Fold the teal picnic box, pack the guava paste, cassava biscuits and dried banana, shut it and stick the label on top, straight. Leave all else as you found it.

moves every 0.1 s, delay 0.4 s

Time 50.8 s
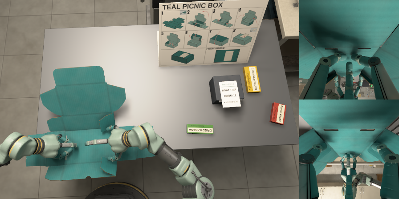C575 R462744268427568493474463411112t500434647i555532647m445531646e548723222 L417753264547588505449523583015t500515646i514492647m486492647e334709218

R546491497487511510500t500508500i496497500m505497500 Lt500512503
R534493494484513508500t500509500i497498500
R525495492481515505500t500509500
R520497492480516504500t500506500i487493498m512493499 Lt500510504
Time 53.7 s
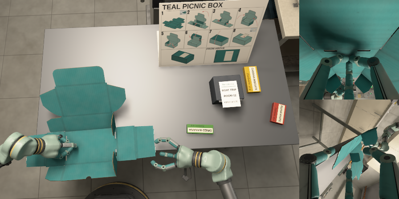C575 R509748258410540516460409507080t500452647i541524647m458524647e578720180 L417754264547588505448523582005t500509642i508495643m489494646e335710218

R484480500500498500500
R487468503500496501500
R487458506500493503500
R484453509501492504500
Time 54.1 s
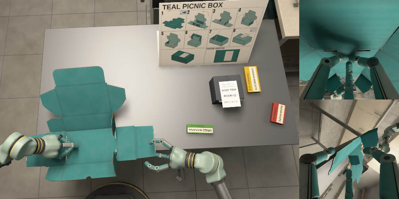C575 R502749257410540515460409507080t500452647i541524647m458524647e577722181 L417754264547588505448523582006t500508643i508494644m488493646e335710218

R480452511501491505500
R475454511501491505500t500501500
R470456511500491505500
R465459511500493505500t500502500
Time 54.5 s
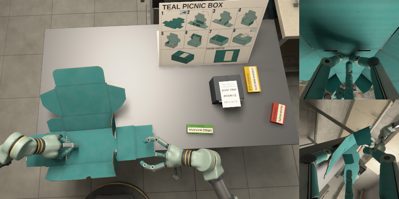C575 R497736259408538509462407504081t500451647i541524647m458524647e576720187 L417754264547588505448523582006t500509643i508495644m488493646e335710218

R461463510500494504500
R457467509
R454472507t500502500
R451477505501500499500e473502532
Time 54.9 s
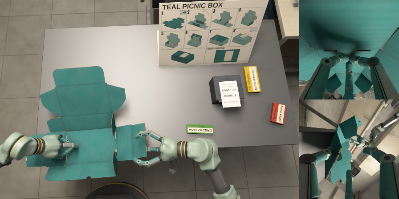C575 R489723262406533501467406501081t500451647i541524647m458524647e571720198 L417754264547588505448523582006t500509643i508495644m488493646e335710218

R449482503500500496500t500502500e472501532
R447487500501500493500
R449489498500500490500
R459486497501500487500
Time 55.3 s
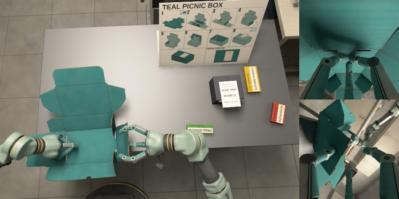C575 R475714265405532498468405500080t500452647i541524647m458524647e563720209 L417754264547588505448523582006t500509643i508495644m488493646e335710218

R470481498501501486500
R479478498501501485500
R484478498500501486500
R489484498500500490500
